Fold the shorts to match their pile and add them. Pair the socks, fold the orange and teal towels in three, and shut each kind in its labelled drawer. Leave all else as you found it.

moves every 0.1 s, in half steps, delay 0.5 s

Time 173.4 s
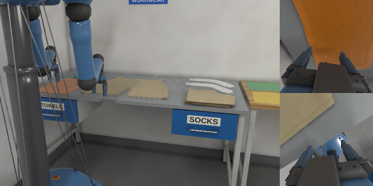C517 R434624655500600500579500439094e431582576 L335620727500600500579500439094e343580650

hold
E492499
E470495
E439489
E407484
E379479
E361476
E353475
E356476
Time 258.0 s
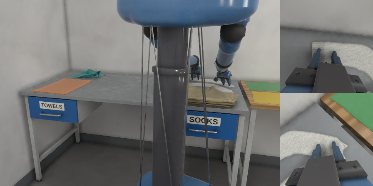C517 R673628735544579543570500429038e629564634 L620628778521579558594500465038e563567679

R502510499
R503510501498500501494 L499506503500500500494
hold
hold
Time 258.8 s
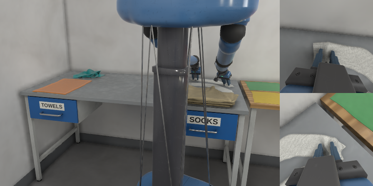C517 R673629735544579544570500429026e629563634 L620628778521579558594500465026e563565680

hold
L499508503
hold
R502512499
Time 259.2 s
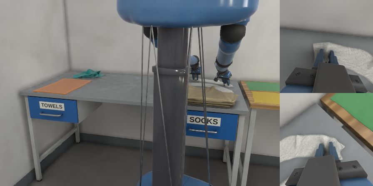C517 R673628735544578544570501429021e629563634 L620628778522578558594500465021e563565680

hold
hold
hold
hold
L501510502
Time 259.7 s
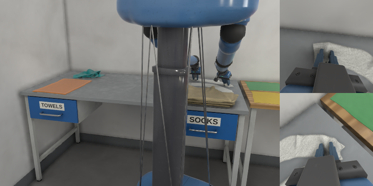C517 R673628735544578544570501429021e629563634 L620628778522578558594500465021e563564680

hold
hold
hold
hold
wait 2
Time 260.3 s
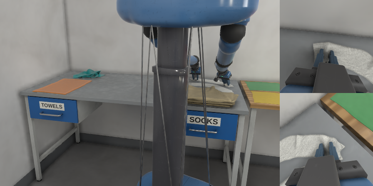C517 R673628735544578544570501429021e629563634 L620628778522578558594500465021e563564680

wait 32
R503512501498500501495 L499510503498500501494
hold
R502512499 L498510501
hold
hold
L500512500
R502514499497500499494 L500512500498500501494
hold
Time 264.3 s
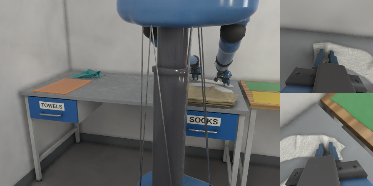C517 R673628735544578544571501429021e629562635 L620628779522578558594500465019e564563681

R501512497
hold
R503514498498502501495 L498512501498500501495
R502514496498502501495 L497512499498500501495
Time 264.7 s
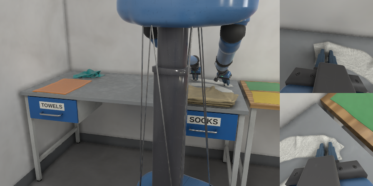C517 R673628735544578544571501429016e629563635 L620629779522578558594500465016e564563681

hold
hold
R502514496 L498512501
hold
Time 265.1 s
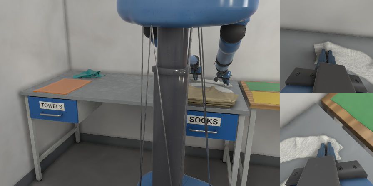C517 R673628736544578544571500429010e629562635 L620629779522578558594500465010e564563681

hold
hold
R503516498
hold
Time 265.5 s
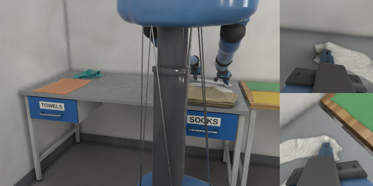C517 R673628736544578544570500429004e629562635 L620628779522578558594500465003e564563681

R502514496
hold
hold
hold
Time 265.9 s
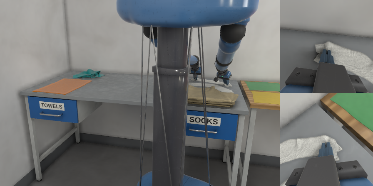C517 R673628736544578544570500429004e629561635 L620628779522578558594500465003e564563681

hold
hold
hold
hold
